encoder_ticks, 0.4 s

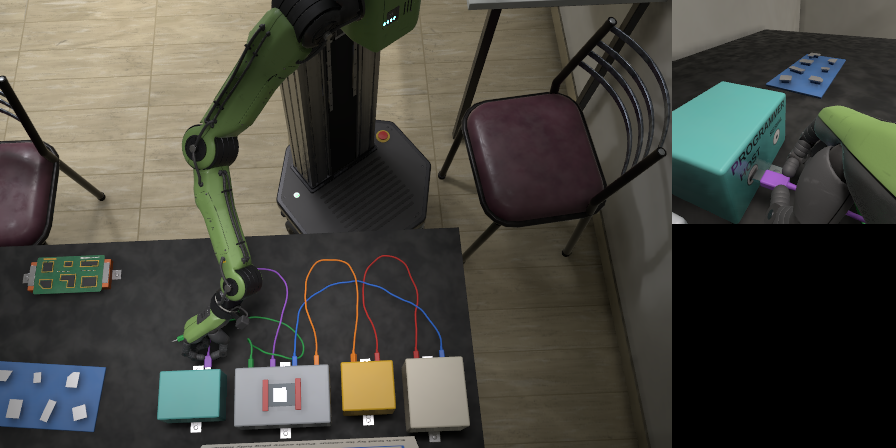R joints -9 49 67 -57 139, 348 -681 30, 46 -28 -85, -49 -87 2, 5, tips 19 32 107, 18 58 109, 6 46 62, -10 44 55. Torso joints 744. Base. Camera 742 -588 1471, -31 21 -93, 60 80 -2
1949,2605,2811,1395,3627,5,19,32,107,18,58,109,6,46,62,-10,44,55,744,0,0,2048

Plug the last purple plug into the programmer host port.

1960,2602,2800,1399,3618,0,20,43,101,21,47,102,6,45,62,-10,44,55,744,0,0,2048
